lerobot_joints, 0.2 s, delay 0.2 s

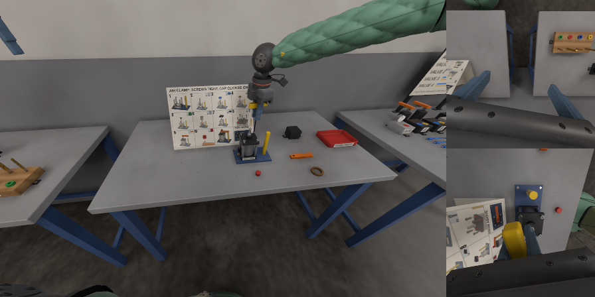R joints 129 29 -125 107 -61 69 126, 721 -68 203, 0 0 -100, -89 -45 0, 17. L joints 12 121 2 100 123 -98 10, 546 655 448, 0 0 -100, 0 100 0, 110. Torso joints 575. Base. Camera 144 13 503, 76 8 -65, 10 -99 0
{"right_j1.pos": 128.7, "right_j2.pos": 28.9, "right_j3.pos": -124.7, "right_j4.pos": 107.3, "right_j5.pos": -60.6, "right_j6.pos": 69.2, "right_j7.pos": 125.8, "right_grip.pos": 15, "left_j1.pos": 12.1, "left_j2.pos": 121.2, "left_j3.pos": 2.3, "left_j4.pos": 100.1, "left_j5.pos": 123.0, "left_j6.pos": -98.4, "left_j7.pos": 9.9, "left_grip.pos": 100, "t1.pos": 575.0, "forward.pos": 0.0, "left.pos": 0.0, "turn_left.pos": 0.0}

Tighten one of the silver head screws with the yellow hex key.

{"right_j1.pos": 123.0, "right_j2.pos": 31.9, "right_j3.pos": -117.0, "right_j4.pos": 107.3, "right_j5.pos": -65.6, "right_j6.pos": 75.0, "right_j7.pos": 75.2, "right_grip.pos": 1, "left_j1.pos": 12.2, "left_j2.pos": 121.1, "left_j3.pos": 2.3, "left_j4.pos": 100.0, "left_j5.pos": 123.0, "left_j6.pos": -98.5, "left_j7.pos": 9.8, "left_grip.pos": 100, "t1.pos": 574.2, "forward.pos": 0.0, "left.pos": 0.0, "turn_left.pos": 0.0}
